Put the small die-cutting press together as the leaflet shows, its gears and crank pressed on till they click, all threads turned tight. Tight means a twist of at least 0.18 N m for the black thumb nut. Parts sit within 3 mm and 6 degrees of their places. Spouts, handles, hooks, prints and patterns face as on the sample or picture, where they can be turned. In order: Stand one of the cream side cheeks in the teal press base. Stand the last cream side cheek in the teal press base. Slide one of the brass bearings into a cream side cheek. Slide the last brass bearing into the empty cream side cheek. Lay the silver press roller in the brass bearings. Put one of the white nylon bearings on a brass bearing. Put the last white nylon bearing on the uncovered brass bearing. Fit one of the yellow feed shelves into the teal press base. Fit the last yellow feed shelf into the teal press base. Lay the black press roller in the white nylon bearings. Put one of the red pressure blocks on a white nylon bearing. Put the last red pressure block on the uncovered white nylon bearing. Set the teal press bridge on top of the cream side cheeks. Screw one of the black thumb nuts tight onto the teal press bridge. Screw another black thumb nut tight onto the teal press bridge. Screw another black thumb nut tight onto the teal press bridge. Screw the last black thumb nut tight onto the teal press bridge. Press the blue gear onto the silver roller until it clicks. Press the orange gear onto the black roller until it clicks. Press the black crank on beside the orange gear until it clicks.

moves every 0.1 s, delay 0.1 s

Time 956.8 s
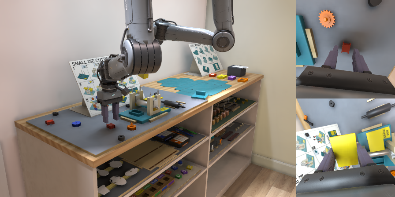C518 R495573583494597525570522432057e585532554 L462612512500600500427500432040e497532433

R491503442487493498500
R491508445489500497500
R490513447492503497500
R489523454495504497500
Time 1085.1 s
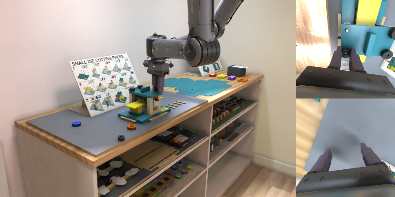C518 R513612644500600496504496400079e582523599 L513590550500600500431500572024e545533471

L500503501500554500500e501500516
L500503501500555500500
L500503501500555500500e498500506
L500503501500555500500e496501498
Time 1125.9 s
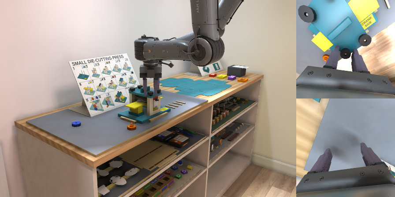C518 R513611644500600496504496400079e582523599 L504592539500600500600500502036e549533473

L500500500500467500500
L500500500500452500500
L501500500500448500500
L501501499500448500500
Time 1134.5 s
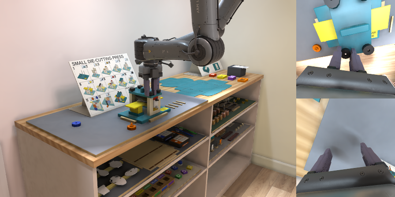C518 R513611644500600496504496400079e582523599 L504592539500600500588500547025e549533473

L500502500500523500500e498500499
L500502500500543500500e498500500
L501502500500532500500
L501502499500512500500
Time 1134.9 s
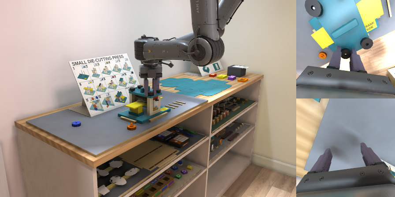C518 R513611645500600496504496400079e582523599 L504592540500600500599500512027e549533473

hold
hold
L501502499500500500510
L501502499500500500509
hold
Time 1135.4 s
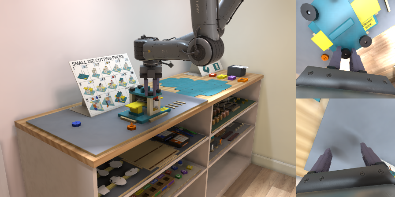C518 R513611645500600496504496400079e582523599 L504592540500600501600500507026e549533474

hold
L501502499
hold
hold
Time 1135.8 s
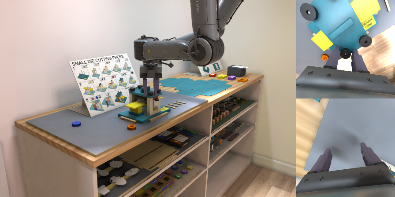C518 R513611645500600496504496400079e582523599 L504592539500600501600500507035e549533474

hold
R500495500 L500500500499489500500
R500488500 L500497500499477500500
R501478500 L500494500500467500500
R501468500 L500492500500461500500
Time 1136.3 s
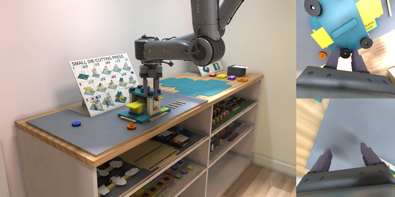C518 R513609645500600496504496400079e583524599 L504591539500600500597500523035e550533473

R500464500 L500493500500465500500
R500466500 L499494500500473500514
R500474500 L494493496500479500500
R500485500 L488492493500480500500
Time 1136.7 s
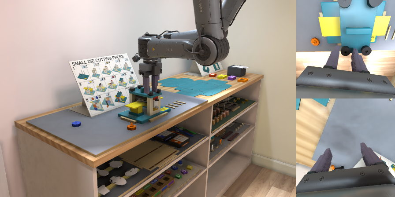C518 R513594645500600496504496400079e585526594 L504588539500600500574500567035e553532472

R500493500 L478492488500471500500
L469493485500461501500
L464496483500456501500
L463497483500455500500
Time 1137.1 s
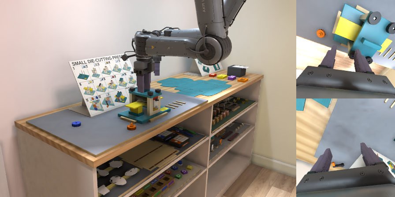C518 R513590645500600496504496400079e585526593 L495585534500600500538500593049e555532473

L464498484500454500500
L464499486499454500500
L462500487499455500500
L462500489500455501500
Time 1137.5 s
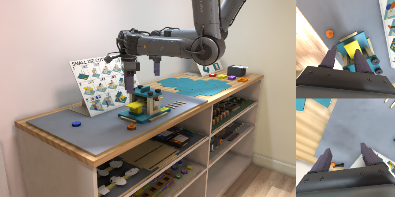C518 R513590644500600496504496400079e585526593 L479584527501600500469500595049e550533476

L462500489500455501500
L462499490500455500500
L462499492500455500500
L462500493499455500500
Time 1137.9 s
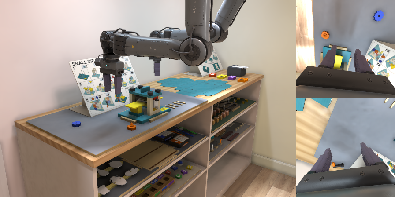C518 R513590644500600496504496400079e585526593 L462584522500600500415500553049e540534479

L462500493499455500500
L461500495500454501500
L461501497500454501500
L460502498500455500500
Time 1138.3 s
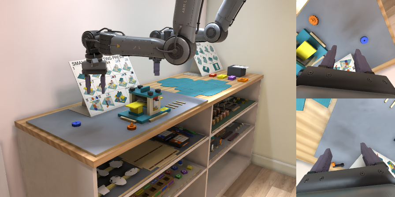C518 R513590644500600496504496400079e585526593 L447584520501600500400501495049e527533481

L460504499500455500500
L462506500500457500500
L471508500499468501500
L483508500499480501500
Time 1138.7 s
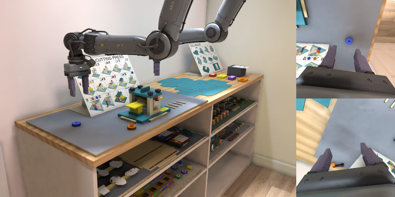C518 R513590644500600496504496400079e585526593 L428586519501600500432501426049e512530486

L493506500500491500500
hold
L500500501500500501500
hold
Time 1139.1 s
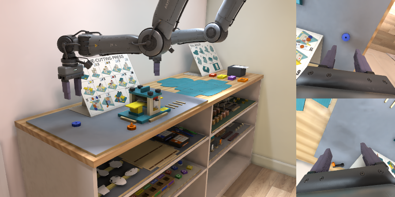C518 R513590644500600496504496400079e585526593 L423588519501600500447500415049e507528488

hold
hold
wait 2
R499500501
hold
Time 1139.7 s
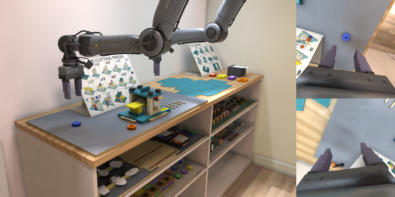C518 R513590644500600496504496400079e585526593 L423588519500600500447500415049e508528488

hold
hold
hold
R500505500e500505499 L500504500e499504502
R500512500e500512499 L500512500e499511502
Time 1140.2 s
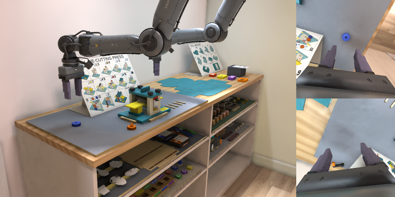C518 R513590645500600496504496400079e584526594 L423588519500600500447500415049e508528488

R501519499e500518500 L500519500e499518501
R500524499e500520501 L500524499e500520500
R500525500e500520501 L500525500e500520501
R500521500e500520501 L500522500e500520500
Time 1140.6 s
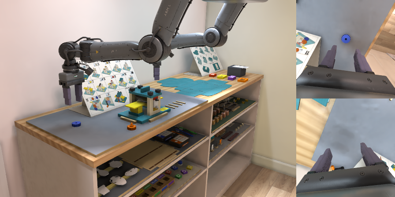C518 R513598645500600496504496400079e584533594 L423596519500600500447500415049e507535488

R500520501e500520500 L500520501e500520500
R500520500e500520500 L500520500e500520500
R500520499e500520500 L500520500e500520500
R500519500e500520500 L500519500e500520500
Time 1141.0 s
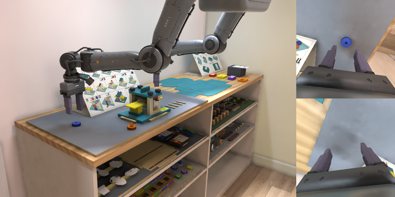C518 R513607645500600496504496400079e584541594 L423606519500600500447500415049e507543488

R500518500e500520499 L500517500e500520499
R500512500e500520498 L500512500e500520498
R500505500 Le499511498
hold
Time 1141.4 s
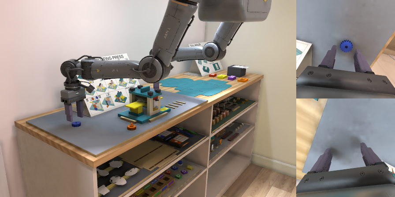C518 R513615645500600496504496400079e584550593 L423613519500600500447500415049e507552488

L499500500
hold
hold
L502506499
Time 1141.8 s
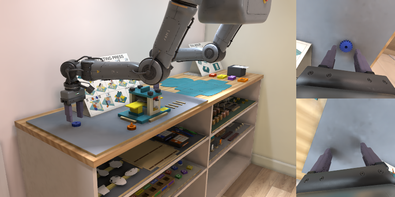C518 R513615645500600496504496400079e584551593 L423613519500600500447500415049e507553488

L504512497500500499500
L504515497
L502514499501500500460
L501509500501500500460
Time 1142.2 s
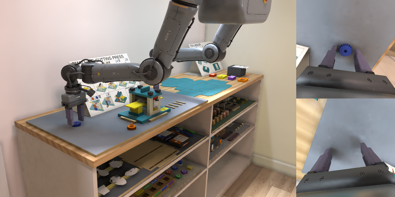C518 R513615645500600496504496400079e584551593 L424617518501600500447500415049e508553488

L501503500500500500460
hold
hold
L500500500500500500464
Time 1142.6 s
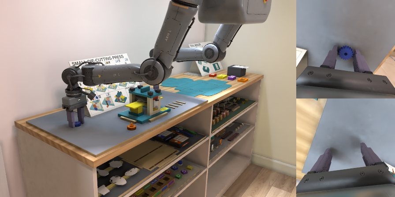C518 R513615645500600496504496400079e584551593 L425620518501600500447501415044e509553489

R500500499500500500460 L500499500
R501498493500502500460 L501492500
R502496484500504501460 L505484500500499501500
R503493471500507502500 L516475503504495505500
